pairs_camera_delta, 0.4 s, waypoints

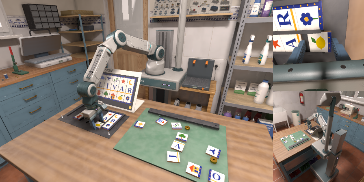R -214 180 825, 10 84 54, -45 52 -73, 57. Base. Camera 531, -3 -90 -43

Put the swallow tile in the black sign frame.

position x=+6 y=-6 z=+11 rotation rx=+0.2 ry=+0.1 rz=-0.2 | base forward=+0 left=+0 turn_left=+0.0
